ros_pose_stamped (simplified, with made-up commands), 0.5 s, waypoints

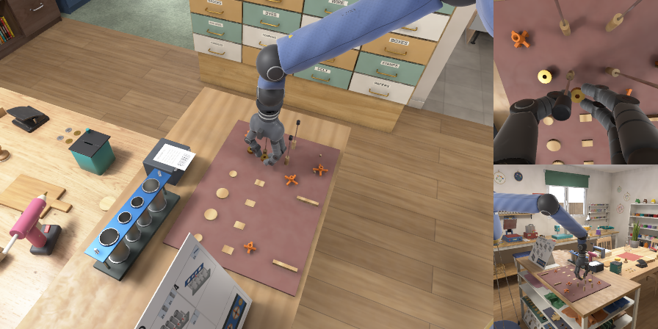R 797 -391 59, 1 0 -100, -98 -18 -1, 15, tips 0 -19 175, 15 18 177, -15 19 178. Base. Camera 366 212 909, 41 -49 -77, -75 -66 2
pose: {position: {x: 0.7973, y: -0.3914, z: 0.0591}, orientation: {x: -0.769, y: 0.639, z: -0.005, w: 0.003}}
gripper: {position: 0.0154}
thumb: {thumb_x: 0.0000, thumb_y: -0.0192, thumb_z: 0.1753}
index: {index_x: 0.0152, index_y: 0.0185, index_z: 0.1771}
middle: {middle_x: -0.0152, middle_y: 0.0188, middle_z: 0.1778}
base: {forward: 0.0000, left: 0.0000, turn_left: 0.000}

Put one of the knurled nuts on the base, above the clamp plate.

pose: {position: {x: 0.8308, y: -0.3206, z: 0.1894}, orientation: {x: -0.912, y: 0.411, z: -0.005, w: 0.004}}
gripper: {position: 0.0004}
thumb: {thumb_x: 0.0000, thumb_y: -0.0078, thumb_z: 0.1714}
index: {index_x: 0.0152, index_y: 0.0101, index_z: 0.1743}
middle: {middle_x: -0.0152, middle_y: 0.0084, middle_z: 0.1743}
